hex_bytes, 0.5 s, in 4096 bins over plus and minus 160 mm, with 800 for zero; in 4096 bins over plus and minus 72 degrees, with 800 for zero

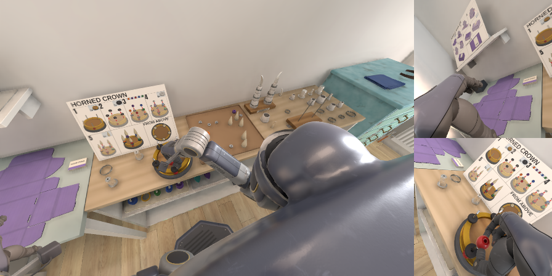R -145 520 277, -7 99 -8, -78 0 63, 10, tips 18 29 106, 18 64 108, 6 45 62, -10 43 56, -22 42 51. L -484 433 22, -46 83 33, 67 56 -49, 96, tips 15 12 123, 21 -106 124, 4 -106 125, -13 -107 122, -28 -104 102. Base. Head -37 52. Camera 634, 0 78 62, 100 0 0

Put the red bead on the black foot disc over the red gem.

7DC7F187A800800800FFF800800800800800800800800800800800800800800800800800800800800800000800800800800800800800800800800800800800800800800800800800800
